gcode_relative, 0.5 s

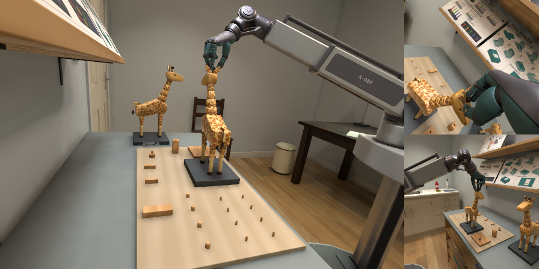R 745 -32 380, 11 6 -99, 75 65 12, 15, tips 15 33 122, 24 65 123, 6 62 123, -9 31 78, -18 33 68. Camera 732 745 354, 4 -96 -28, -99 -7 10

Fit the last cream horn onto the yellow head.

G91 G1 X-1.9 Y-7.9 Z21.2 A0.0 B0.0 C0.0 S14.9
M100 (index) 0.1 -1.5 -0.1
M100 (little) 0.0 -0.7 1.2
